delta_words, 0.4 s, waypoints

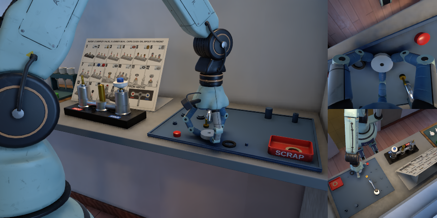R 119 293 613, 0 100 0, -18 0 98, 44, tips 0 -31 135, 25 15 133, -26 15 133. Base. Camera 308, -1 32 95, 100 2 0

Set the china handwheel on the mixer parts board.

R left 4 up 20 away 2 open 15t500494503i507503506m493504505 B499500500
